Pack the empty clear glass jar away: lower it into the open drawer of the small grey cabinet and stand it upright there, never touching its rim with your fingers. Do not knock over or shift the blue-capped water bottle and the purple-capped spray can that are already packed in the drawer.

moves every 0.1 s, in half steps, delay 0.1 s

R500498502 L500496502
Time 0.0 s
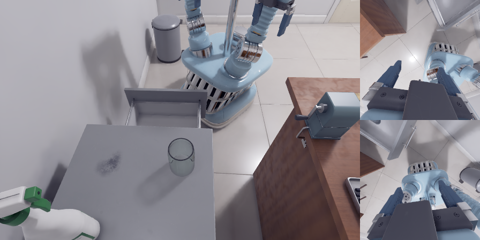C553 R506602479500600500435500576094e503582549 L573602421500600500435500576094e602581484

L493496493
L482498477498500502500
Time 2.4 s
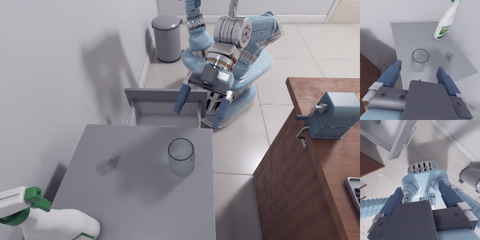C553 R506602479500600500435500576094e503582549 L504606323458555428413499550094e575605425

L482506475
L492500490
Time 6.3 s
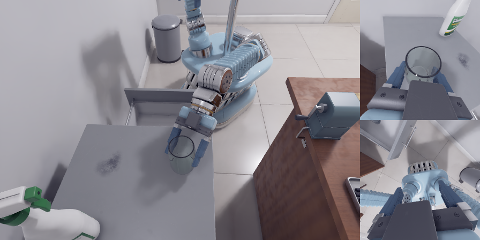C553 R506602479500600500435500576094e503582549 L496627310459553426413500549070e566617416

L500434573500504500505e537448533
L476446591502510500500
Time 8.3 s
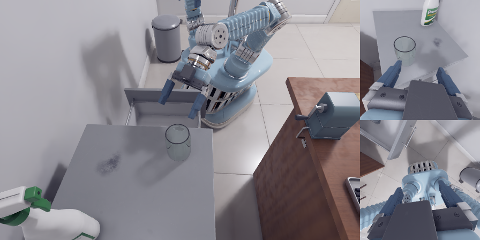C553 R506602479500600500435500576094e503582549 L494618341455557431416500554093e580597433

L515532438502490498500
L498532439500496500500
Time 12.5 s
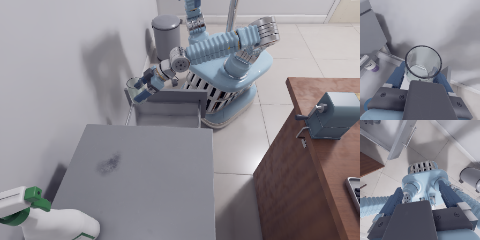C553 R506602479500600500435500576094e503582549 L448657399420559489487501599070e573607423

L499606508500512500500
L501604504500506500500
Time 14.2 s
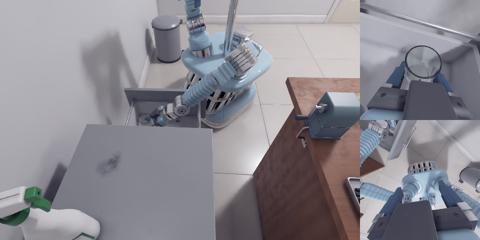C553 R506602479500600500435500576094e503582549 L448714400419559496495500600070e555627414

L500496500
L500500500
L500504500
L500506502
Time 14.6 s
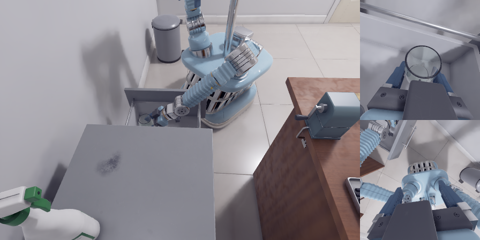C553 R506602479500600500435500576094e503582549 L448715400419559496495500600070e555627414

L500506502
L502504502
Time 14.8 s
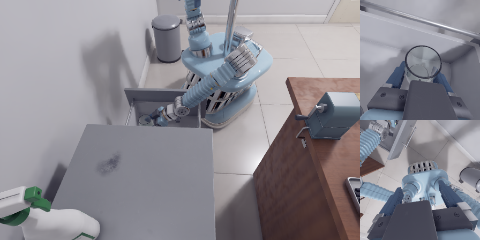C553 R506602479500600500435500576094e503582549 L448716400419559496495500600070e554628414

L502506500
L500496502
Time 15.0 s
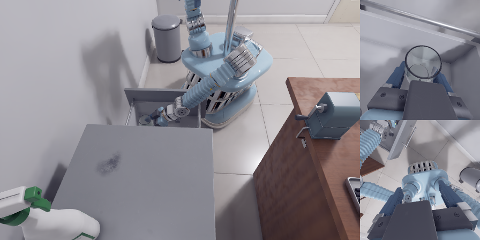C553 R506602479500600500435500576094e503582549 L448716400419559496495500600070e554628414

hold
hold
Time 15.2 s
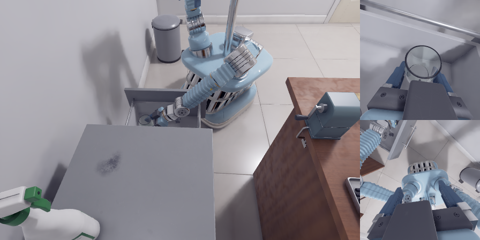C553 R506602479500600500435500576094e503582549 L448716400419559496495500600070e554628414

L502496500
hold
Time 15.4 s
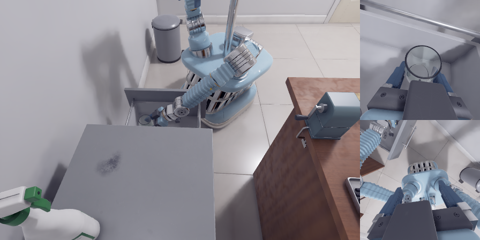C553 R506602479500600500435500576094e503582549 L448716400419559496495500600070e554628414

hold
L500496500500500500524
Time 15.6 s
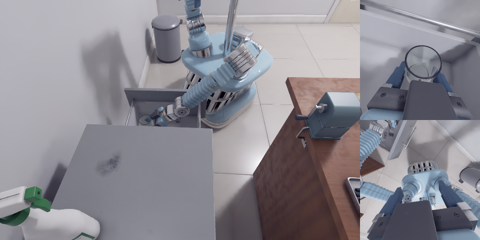C553 R506602479500600500435500576094e503582549 L448716400419559496495500600070e554628414

hold
hold
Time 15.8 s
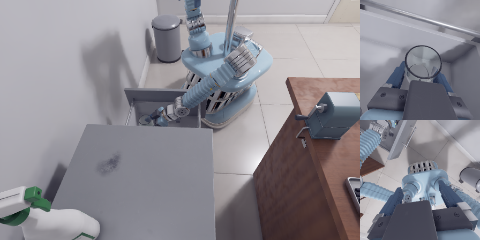C553 R506602479500600500435500576094e503582549 L448716400419559496495500600070e554628413

hold
hold
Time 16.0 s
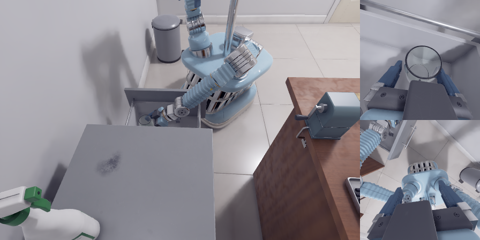C553 R506602479500600500435500576094e503582549 L448716400419559496495500600094e554628413

hold
L500492502
L500476502
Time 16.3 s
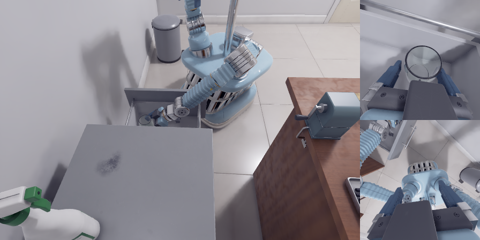C553 R506602479500600500435500576094e503582549 L448716400419559496495500600094e554628413

L502456502
L502430500
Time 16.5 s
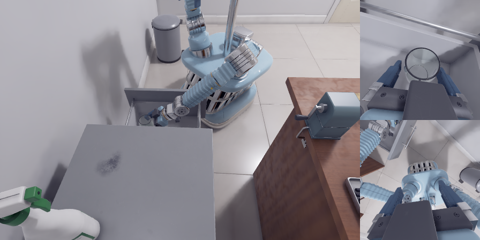C553 R506602479500600500435500576094e503582549 L448713400419559496495500600094e555627414

L500410502
L500394500
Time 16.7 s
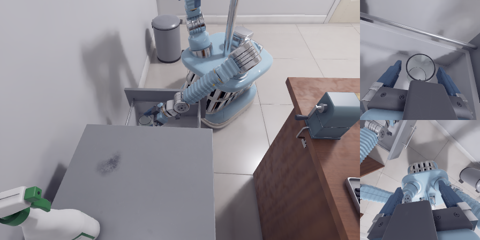C553 R506602479500600500435500576094e503582549 L448706400419559496495500600094e558625414

L500388502
L500388502
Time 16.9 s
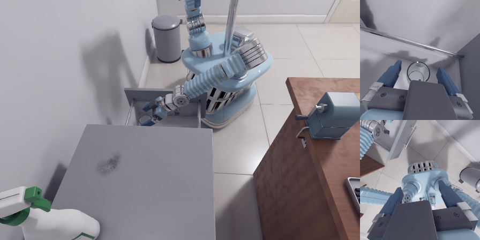C553 R506602479500600500435500576094e503582549 L448695400419559496495500600094e563622414

L500390502
L500394500
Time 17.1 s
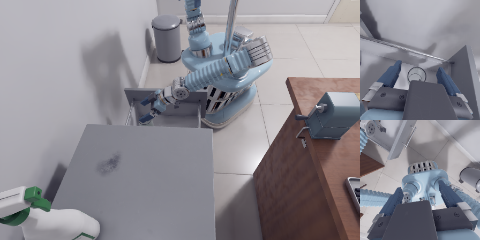C553 R506602479500600500435500576094e503582549 L448684400419559496495500600094e567620414

L500408502
L498428502
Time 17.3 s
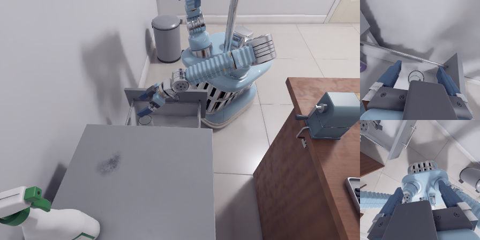C553 R506602479500600500435500576094e503582549 L448674400419559496495500600094e571618414

L500452502
L500474500
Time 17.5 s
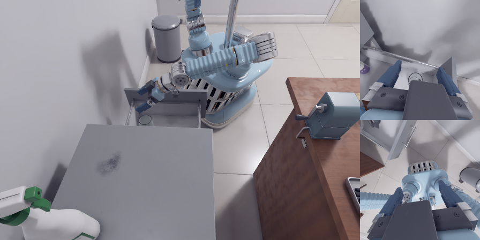C553 R506602479500600500435500576094e503582549 L448668400419559496495500600094e572616415

L500488502
hold
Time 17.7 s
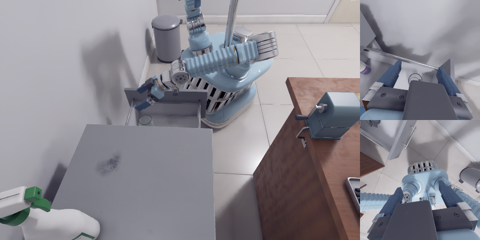C553 R506602479500600500435500576094e503582549 L448666400419559496495500600094e573615416

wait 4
L500498500
hold
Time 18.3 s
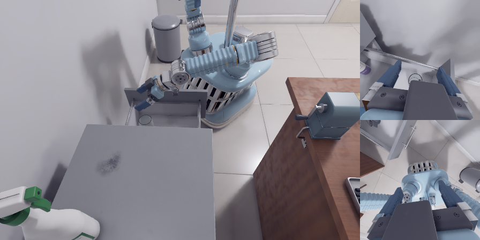C553 R506602479500600500435500576094e503582549 L448666400419559496495500600094e573615416

L500498502
hold
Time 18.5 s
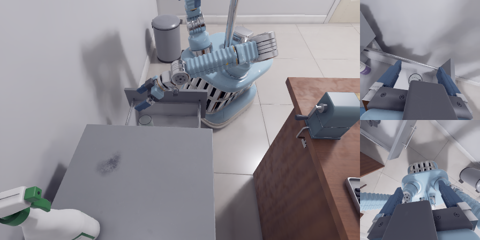C553 R506602479500600500435500576094e503582549 L448666400419559496495500600094e573616416

hold
hold
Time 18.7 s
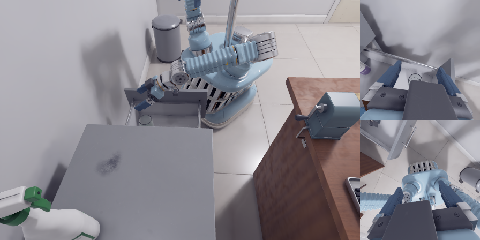C553 R506602479500600500435500576094e503582549 L448666400419559496495500600094e572616416

hold
hold
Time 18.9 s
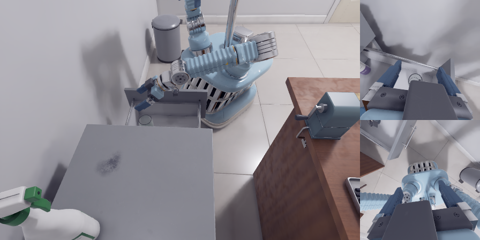C553 R506602479500600500435500576094e503582549 L448666400419559496495500600094e572616416

hold
hold
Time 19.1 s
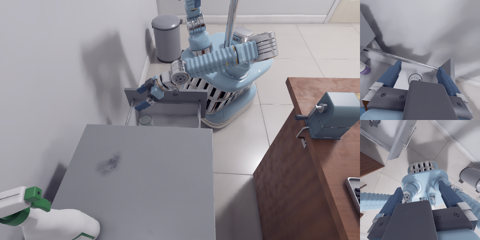C553 R506602479500600500435500576094e503582549 L448666400419559496495500600094e572616416

done
